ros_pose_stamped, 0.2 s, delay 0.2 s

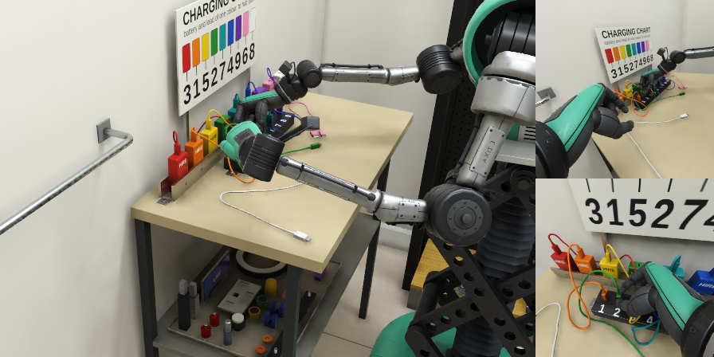R 608 56 61, 5 61 -79, 100 -7 2, 4, tips 14 32 125, 18 57 126, 6 45 63, -10 43 56, -22 42 51. L 455 304 163, 7 -62 -78, -79 45 -42, 8, tips 15 -31 125, 15 -64 125, 6 -44 74, -10 -40 66, -21 -39 60. Base. Camera 13 1311 744, 33 -80 -50, -91 -40 4
right_pose: {position: {x: 0.6077, y: 0.0564, z: 0.0607}, orientation: {x: -0.689, y: -0.648, z: -0.241, w: 0.216}}
right_gripper: {position: 0.0037}
right_thumb: {thumb_x: 0.0145, thumb_y: 0.0325, thumb_z: 0.1245}
right_index: {index_x: 0.0181, index_y: 0.0571, index_z: 0.1261}
right_middle: {middle_x: 0.0062, middle_y: 0.0453, middle_z: 0.0626}
right_ring: {ring_x: -0.0105, ring_y: 0.0428, ring_z: 0.0564}
right_little: {little_x: -0.0219, little_y: 0.0421, little_z: 0.0505}
left_pose: {position: {x: 0.4550, y: 0.3036, z: 0.1631}, orientation: {x: 0.426, y: -0.842, z: 0.309, w: 0.116}}
left_gripper: {position: 0.0078}
left_thumb: {thumb_x: 0.0147, thumb_y: -0.0308, thumb_z: 0.1248}
left_index: {index_x: 0.0152, index_y: -0.0636, index_z: 0.1253}
left_middle: {middle_x: 0.0064, middle_y: -0.0436, middle_z: 0.0743}
left_ring: {ring_x: -0.0097, ring_y: -0.0399, ring_z: 0.0662}
left_little: {little_x: -0.0211, little_y: -0.0391, little_z: 0.0598}
base: {forward: 0.0000, left: 0.0000, turn_left: 0.000}

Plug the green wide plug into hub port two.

right_pose: {position: {x: 0.6059, y: 0.0585, z: 0.0523}, orientation: {x: -0.686, y: -0.649, z: -0.240, w: 0.223}}
right_gripper: {position: 0.0000}
right_thumb: {thumb_x: 0.0176, thumb_y: 0.0563, thumb_z: 0.1156}
right_index: {index_x: 0.0198, index_y: 0.0347, index_z: 0.1163}
right_middle: {middle_x: 0.0062, middle_y: 0.0448, middle_z: 0.0638}
right_ring: {ring_x: -0.0106, ring_y: 0.0428, ring_z: 0.0570}
right_little: {little_x: -0.0218, little_y: 0.0419, little_z: 0.0514}
left_pose: {position: {x: 0.4559, y: 0.3039, z: 0.1625}, orientation: {x: 0.426, y: -0.842, z: 0.308, w: 0.116}}
left_thumb: {thumb_x: 0.0151, thumb_y: -0.0315, thumb_z: 0.1248}
left_index: {index_x: 0.0149, index_y: -0.0629, index_z: 0.1256}
left_middle: {middle_x: 0.0063, middle_y: -0.0437, middle_z: 0.0744}
left_ring: {ring_x: -0.0098, ring_y: -0.0401, ring_z: 0.0655}
left_little: {little_x: -0.0209, little_y: -0.0392, little_z: 0.0599}
